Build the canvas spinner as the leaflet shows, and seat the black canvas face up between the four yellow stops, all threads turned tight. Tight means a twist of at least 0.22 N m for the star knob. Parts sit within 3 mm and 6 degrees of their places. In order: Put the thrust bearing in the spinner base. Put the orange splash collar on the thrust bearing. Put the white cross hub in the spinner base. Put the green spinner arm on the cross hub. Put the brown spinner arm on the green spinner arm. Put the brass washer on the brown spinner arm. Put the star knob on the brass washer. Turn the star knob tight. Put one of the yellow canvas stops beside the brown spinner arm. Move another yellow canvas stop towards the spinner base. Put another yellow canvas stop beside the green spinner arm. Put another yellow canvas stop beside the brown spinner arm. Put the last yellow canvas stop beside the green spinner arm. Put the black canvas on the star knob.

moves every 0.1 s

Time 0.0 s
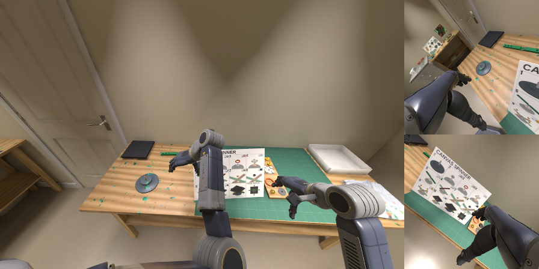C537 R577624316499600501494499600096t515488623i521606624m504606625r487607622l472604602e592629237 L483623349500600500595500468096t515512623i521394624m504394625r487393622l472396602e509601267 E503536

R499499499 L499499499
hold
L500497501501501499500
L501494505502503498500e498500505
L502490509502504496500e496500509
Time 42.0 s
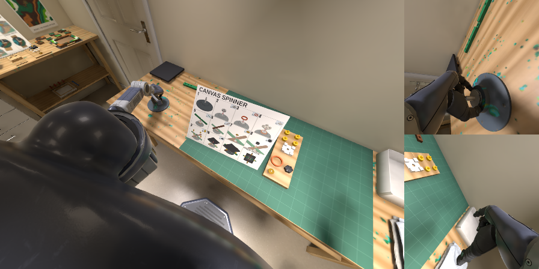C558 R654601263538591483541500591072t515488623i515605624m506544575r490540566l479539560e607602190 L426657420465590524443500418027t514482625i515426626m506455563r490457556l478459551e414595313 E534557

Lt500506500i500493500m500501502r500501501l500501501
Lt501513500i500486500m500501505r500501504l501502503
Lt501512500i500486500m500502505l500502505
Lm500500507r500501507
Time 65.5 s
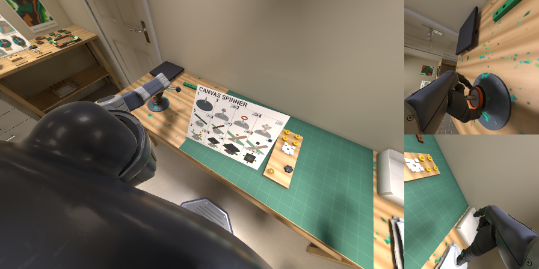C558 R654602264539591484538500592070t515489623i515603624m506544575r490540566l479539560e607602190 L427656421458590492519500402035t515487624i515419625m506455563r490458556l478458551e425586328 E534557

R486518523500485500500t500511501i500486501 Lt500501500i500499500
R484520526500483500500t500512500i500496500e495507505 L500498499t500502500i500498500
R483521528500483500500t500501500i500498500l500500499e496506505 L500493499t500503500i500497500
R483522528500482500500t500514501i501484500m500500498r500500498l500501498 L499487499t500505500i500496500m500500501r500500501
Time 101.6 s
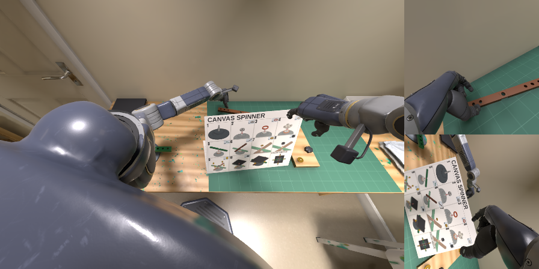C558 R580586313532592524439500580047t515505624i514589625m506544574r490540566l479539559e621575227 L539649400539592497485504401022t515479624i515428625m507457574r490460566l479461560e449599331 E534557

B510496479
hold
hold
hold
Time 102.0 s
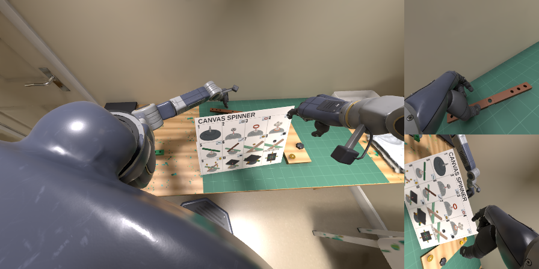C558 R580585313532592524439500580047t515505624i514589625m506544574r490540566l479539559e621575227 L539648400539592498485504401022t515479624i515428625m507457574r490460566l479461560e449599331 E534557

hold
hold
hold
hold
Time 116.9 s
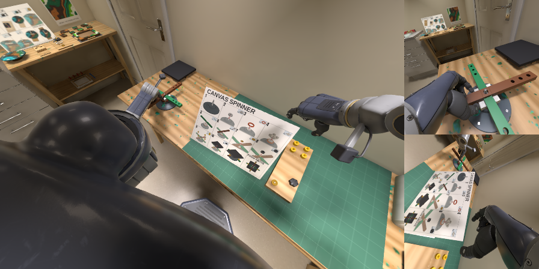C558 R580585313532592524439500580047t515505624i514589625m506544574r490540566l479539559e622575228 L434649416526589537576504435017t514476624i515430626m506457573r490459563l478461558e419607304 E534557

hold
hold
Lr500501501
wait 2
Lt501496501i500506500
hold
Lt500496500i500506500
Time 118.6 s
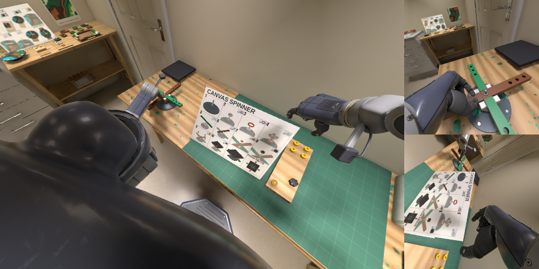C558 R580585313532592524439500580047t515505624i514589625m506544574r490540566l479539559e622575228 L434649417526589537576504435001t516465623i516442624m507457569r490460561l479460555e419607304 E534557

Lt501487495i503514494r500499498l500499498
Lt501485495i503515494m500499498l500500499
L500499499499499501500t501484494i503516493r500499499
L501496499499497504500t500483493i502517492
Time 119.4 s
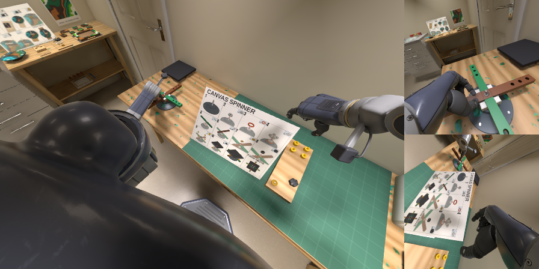C558 R580585313532592524439500580047t515505624i514589625m506544574r490540566l479539559e622575228 L434649416521591536578507438001t516465623i517442624m507456565r490458558l478459553e419607305 E534557

L501502499t500485494i500516493r500499498l500499498
L500503499t501486495i502514494
Lt501482493i503518492
L499503499t502479491i504521490m500499499
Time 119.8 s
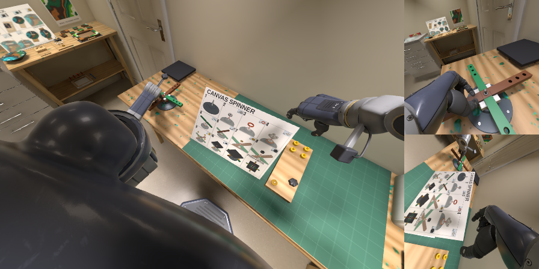C558 R580586313532592524439500580047t515505624i514589625m506544574r490540566l479539559e622575228 L434649417521591536578507437001t516465623i516442624m507456563r490457556l478458551e419607306 E534557

Lt502475489i505525488
Lt502473487i505526486
Lt502473487i505527485
Lt503472486i506528484m500501501
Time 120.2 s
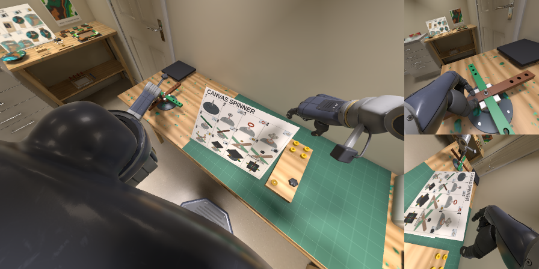C558 R580586313532592524439500580047t515505624i514589625m506544574r490540566l479539559e622575228 L434649417521591536578507438001t517464623i517442624m507455563r490457556l478458551e419607306 E534557

Lt503471486i505529484
Lt503470485i506530483
hold
R502499503500501500500 Lt502473487i505527485l500500501
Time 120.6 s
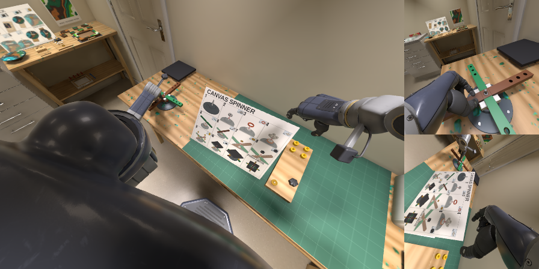C558 R580586314532592524440500580047t515505624i514589625m506544574r490540566l479539559e622575228 L434649417521591536578507437000t517464623i516443624m507456563r490457556l478458551e419607306 E534557

R506500509500504500500 Lt500489495i502511494m500500502r500502504
R512500518500507500500 Lt499508501i499491501m500501507r500504505l500501504
R518500526500509500500 Lt498516501i498484501m499501510r500502505l501502505
R521500530500511500500 L500496499t498519502i498482502
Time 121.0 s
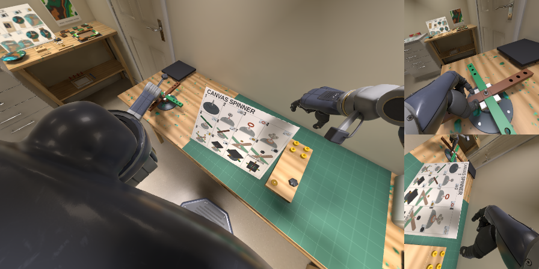C558 R587586323534592520449500586047t515505624i514589625m506544574r490540566l479539559e621574233 L434649417521591536578507438011t517471623i515432625m506457572r490460561l478460556e419607305 E534557

R521499531501512500500 L500486499t497519502r500500502
R518499526501510499500e496492516 L500470499t499508501i500497500r500500502l500500502
R513499518501507499500e497491512 L500456498t500499500i500501500m500500501r500500502
R508499510501504500500 L500449498r500500502l500500502
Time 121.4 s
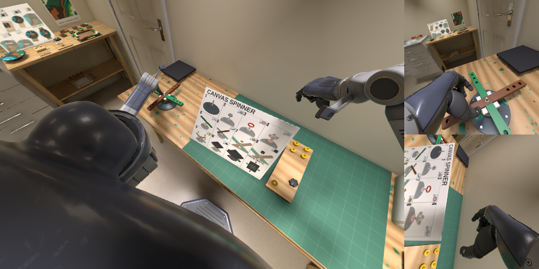C558 R594586333537592515461500592047t515505624i514589625m506544574r490540566l479539559e619570239 L434635416521591536578507438026t515482624i515425625m506457574r490460564l478460558e417603306 E534557

R504499503501502500500 L500446498r500500502e489479512
L502446497r500500502e489476513
R500499498 L504446496500501501500e491477512
L513453489500505503500l501501501e493481508
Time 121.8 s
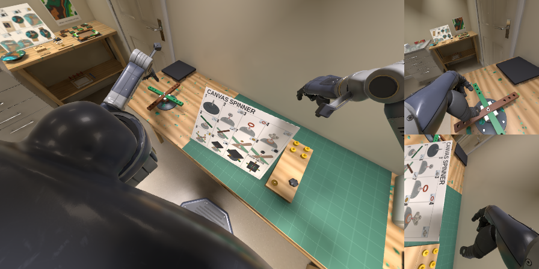C558 R594585334537592515462500593047t515505624i514589625m506544574r490540566l479539559e619570240 L435611415520591536577508436025t515481624i515425626m506457574r490460566l478460559e413594311 E534557

L525464479500509505500e494489502
L533478471501512506500e495497496
L538493466501514507500e497504492
L541504465500515507500e499508491
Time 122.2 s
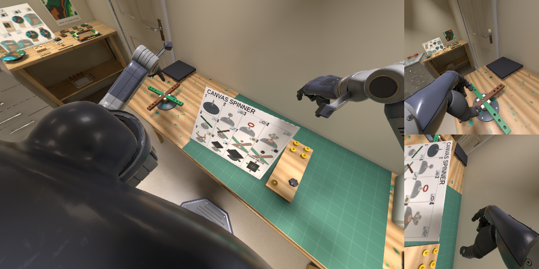C558 R594586334537592515462500593047t515505624i514589625m506544574r490540566l479539559e619570240 L450604402518592534562516424025t515481624i515425626m506457574r490460566l479461560e410592309 E534557

L541508465500515508500e500508493
L541508465500515508500e501507495
L541507465500515507500e502505497
L541507465500515507500e503504500
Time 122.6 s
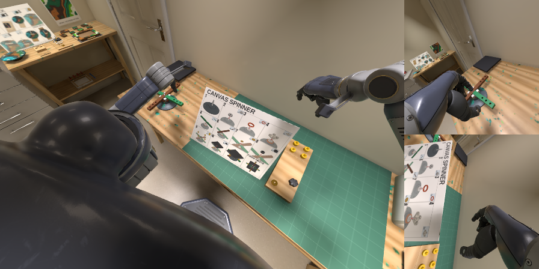C558 R594586334537592515462500593047t515505624i514589625m506544574r490540566l479539559e619570240 L468608387514594531541523412025t515481624i515425626m506457574r490460566l479461560e410595307 E534557

L540508465500515507500e505503504
L541508464500515507500e506502508
L541507465501515508500e509501512
L540507465501515508500e512500516
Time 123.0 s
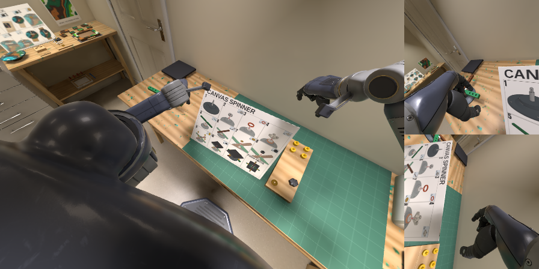C558 R594586334537592515462500593047t515505624i514589625m506544574r490540566l479539559e619570240 L486612372509595529517528405025t515481624i515425626m506457574r490460566l479461560e413596309 E534557

L540508465500515507500e516499519
L541507465500515507500e521499523
L541507465500515508500e526500526
L540508465500515508500e532500527
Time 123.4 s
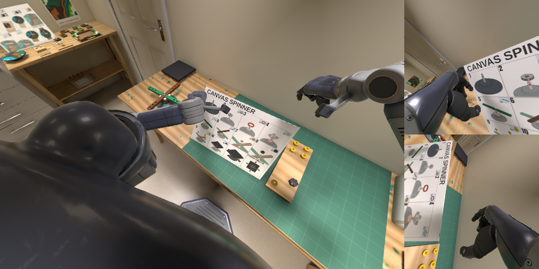C558 R594586334537592515462500593047t515505624i514589625m506544574r490540566l479539559e619570240 L501615358505596528495529404025t515481624i515425626m506457574r490460566l479461560e422596319 E534557

L540507465500515507500e536501526
L540507464500514507500e542502525
L540508464501514508500e547502522
L540508465501515508500e549502518
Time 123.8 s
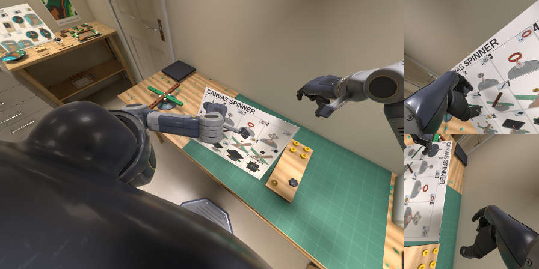C558 R594586334537592515462500593047t515505624i514589625m506544574r490540566l479539559e619570240 L521619341499596529467527410025t515481624i515425626m506457574r490460566l479461560e440597330 E534557

L541507465500515507500e550501515
L540508465500515507500e552501509
L540508465501515507500e552500505
L540507464500515507500e552499501
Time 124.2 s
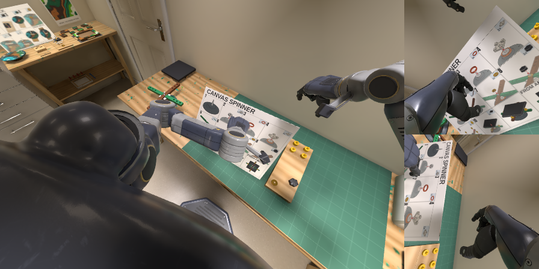C558 R594585334537592515462500593047t515505624i514589625m506544574r490540566l479539559e619570240 L539622326495595530445523420025t515481624i515425626m506457574r490460566l479461560e463597335 E534557

L540507464500515507500e551498496
L540508464501515507500e548497493
L539508465501515507500e546495491
L539507465500515507500e544494488
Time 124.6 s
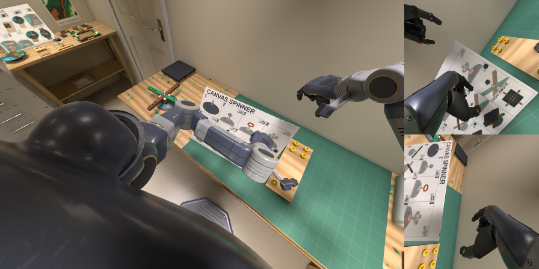C558 R594586334537592515462500593047t515505624i514589625m506544574r490540566l479539559e619570240 L557626310490594533426515435025t515481624i515425626m506457574r490460566l479461560e485595332 E534557

L539507465500515507500e542493485
L539508465500515507500e540492483
L539508465500515507500e537492481
L536513467500514506500e532494479
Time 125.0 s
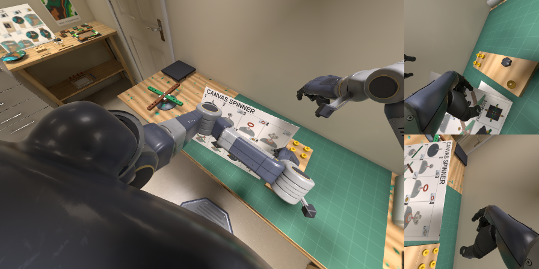C558 R594586334537592515462500593047t515505624i514589625m506544574r490540566l479539559e619570240 L574630295487592536412506453025t515481624i515425626m506457574r490460566l479461560e504592324 E534557

L532520471500512505500e526497479
L525529478500510504500
L517537485500507503500
L509538492500504501500
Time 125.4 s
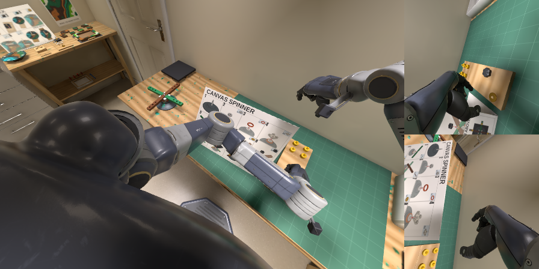C558 R594586334537592515462500593047t515505624i514589625m506544574r490540566l479539559e618570240 L585644286485591538406499465025t515481624i515425626m506457574r490460566l479461560e513593315 E534557

L503533497500502500500
L499522500
L498509500
hold
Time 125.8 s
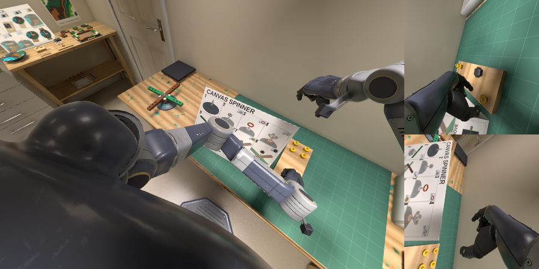C558 R594586334537592515462500593047t515505624i514589625m506544574r490540566l479539559e619570240 L585652285486591539406500466025t515481624i515426626m506457574r490460566l479461560e512597312 E534557

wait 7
L498500500
hold
hold
hold
L496508499500501499500e498501502
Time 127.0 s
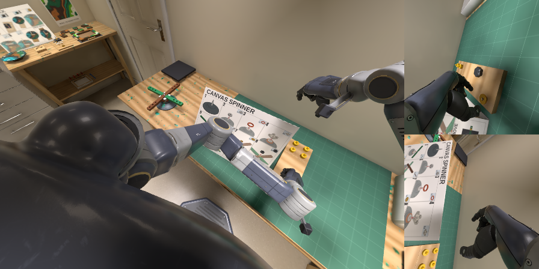C558 R594586334537592515462500593047t515505624i514589625m506544574r490540566l479539559e619570240 L585652286486591539406500466025t515481624i515425626m506457574r490460566l479461560e511597312 E534557

L493516497e496504501
L494517498
L497514499
L499508499
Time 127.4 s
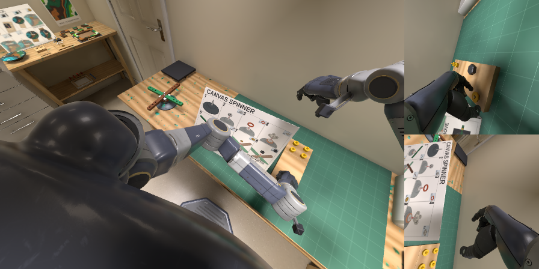C558 R594586334537592515462500593047t515505624i514589625m506544574r490540566l479539559e619570240 L583659285487591539406500467025t515481624i515426626m506457574r490460566l479461560e510599312 E534557

hold
L499499500
hold
hold
Lt500496500i500505500
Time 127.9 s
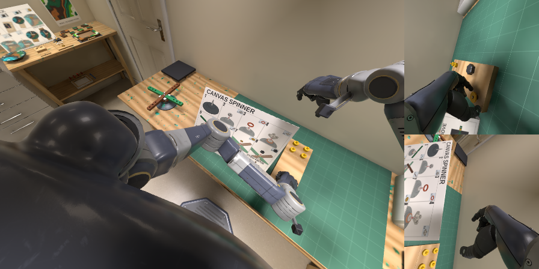C558 R594586334537592515462500593047t515505624i514589625m506544574r490540566l479539559e619570240 L583659285487591539406500467025t515481624i515426626m506457574r490460566l479461560e510600312 E534557

hold
Lt500496500i500506500
Lt500496500i500506500
Lt500496500i500506500
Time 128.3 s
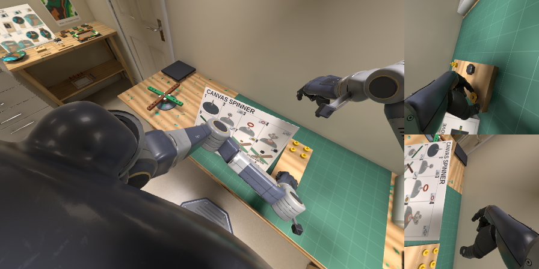C558 R594586334537592515462500593047t515505624i514589625m506544574r490540566l479539559e619570240 L583659285487591539406500467016t515476624i515432626m506457574r490460566l479461560e510600312 E534557

Lt500496500i500506500
Lt500496500i500501499
Lt500496500i500500499
Lt500498499i501507498
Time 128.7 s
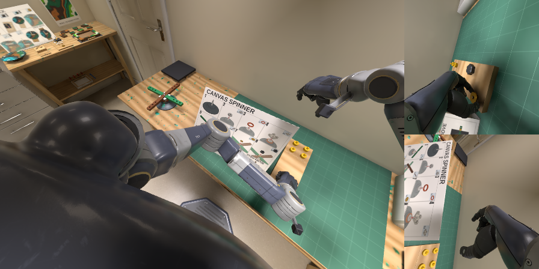C558 R594586334537592515462500593047t515505624i514589625m506544574r490540566l479539559e619570240 L583659285487591539406500467013t515473625i515432625m506457574r490460566l479461560e510599312 E534557

Lt500494498i501512498m500500497r500500497l500500498
L499498500l500500497
L499489500m500500497r500500497
L497478500m500500497r500500497l501500497
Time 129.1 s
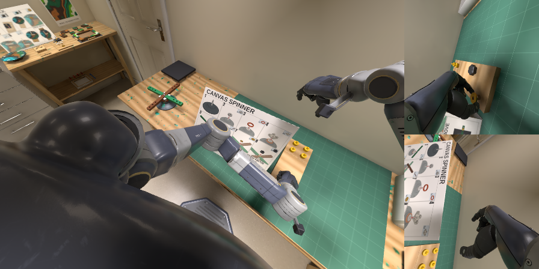C558 R594586334537592515462500593047t515505624i514589625m506544574r490540566l479539559e618570240 L583656285487591539406500467013t515474624i515436626m506457571r490460563l479461557e510599312 E534557

L491468503500499500500i501509498m500500497r500500497
L483463509500497500500i501508498m500500497r500500497l501499498e495489515
L471470517500493500500i501507498m500500497r500499497l500499498e486493520
L460482523500490500500m500500497e476501521
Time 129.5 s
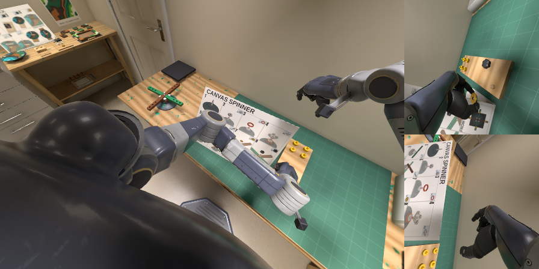C558 R594586334537592515462500593047t515505624i514589625m506544574r490540566l479539559e618570240 L574643290484591537408501460013t515474624i515436626m506457567r491460559l479460554e507596319 E534557

L455489525500490500500l500499498e469505520
L453493526500489501500m500499498r499499499l500499499e466505519
L453495526501489501500r499499499l500499499e464505517
L453495526501489501500e462504516
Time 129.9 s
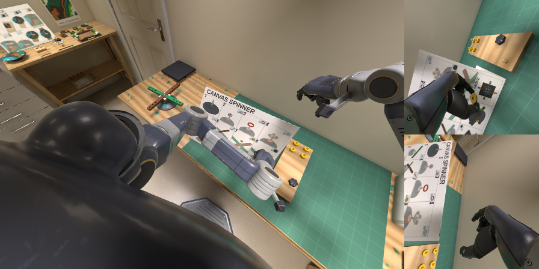C558 R594586334537592515462500593047t515505624i514589625m506544574r490540566l479539559e619570240 L554640302479591535416501446013t515474624i515436626m506456565r490459558l479459553e492598327 E534557

L453495526500489501500e460502514
L453495526500489501500e457501513
L453495526500489501500e456499511
L453495526501489501500e454496509
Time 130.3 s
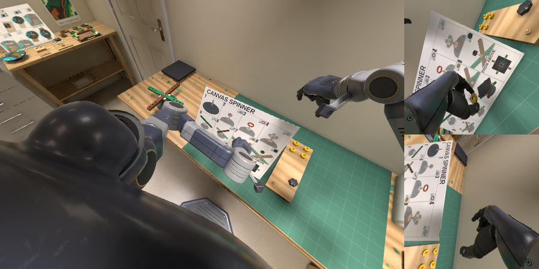C558 R594586334537592515462500593047t515505624i514589625m506544574r490540566l479539559e619570240 L533637314473591530426500433013t515474624i515436626m506456565r490459558l479459552e473598333 E534557

L454495526501489501500e452493507
L454495526500489500500e449490504
L454495527500489500500e447488501
L455494528500489501500e447485497
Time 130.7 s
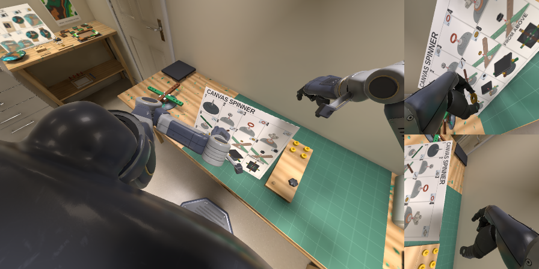C558 R594586334537592515462500593047t515505624i514589625m506544574r490540566l479539559e619570240 L513635326469591526438501422013t515474624i515436626m506456565r490459558l479459552e450594335 E534557

L457494530500490501500e447482492
L460495532500490501500e449480489
L462495535500489501500e453481486
L464494537501489500500e458480484
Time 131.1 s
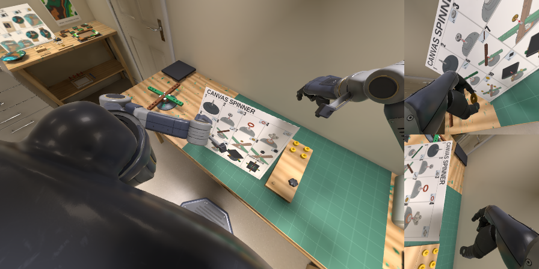C558 R594586334537592515462500593047t515505624i514589625m506544574r490540566l479539559e619570240 L496633341464591520451500413013t515474624i515436626m506456565r490459558l479459552e427586330 E534557

L466494540501490500500
L469494542500490500500
L471494543500490500500
L471494543501491500500t501492498r500499499e485488490
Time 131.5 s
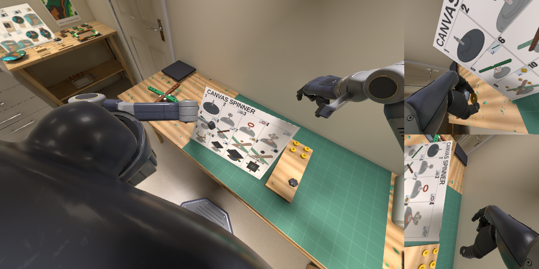C558 R594586334537592515462500593047t515505624i514589625m506544574r490540566l479539559e619570240 L482631360462591514465500406013t515474624i515436626m506456565r490459558l479459552e414579323 E534557

L471494543501491500500e489487494
L472494544501490500500e494489498
L472494544501490500500
L472494543500491500500
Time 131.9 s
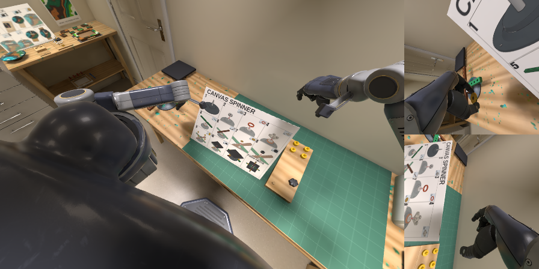C558 R594586334537592515462500593047t515505624i514589625m506544574r490540566l479539559e619570240 L469629380460591509479500402013t515474624i515436626m506456565r490458557l479459552e410574321 E534557

L472495543500491500500
L472494543501491500500e506494508
L472494543501490500500e507492510
L472494544501490500500e511495512
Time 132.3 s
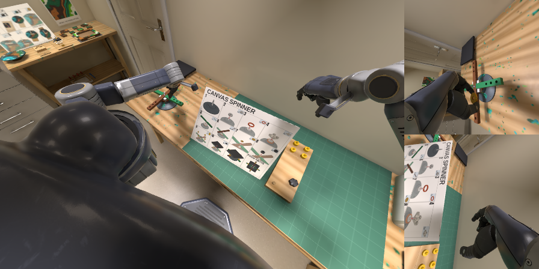C558 R594585334537592515462500593047t515505624i514589625m506544574r490540566l479539559e619570240 L456627399459591502494500400013t515474624i515436626m506456565r490458557l479459552e412571323 E534557

L472494543501491500500e513496513
L473496542501491500500e516496515
L474504540501491501500e520501516
L477515536501492501500e523506516
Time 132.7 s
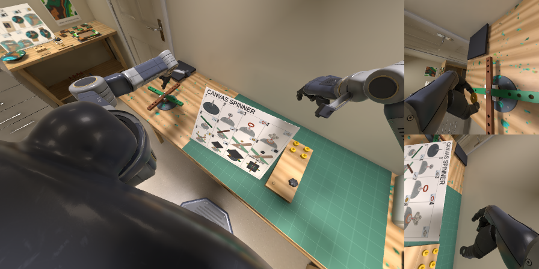C558 R594586334537592515462500593047t515505624i514589625m506544574r490540566l479539559e619570240 L444628418459591496509500400013t515474624i515436626m506456565r490458557l479459552e419570329 E534557

L484528526501495500500e521512512
L491536515501497500500e519517508
L496534506e514517503
L499526500e509513501
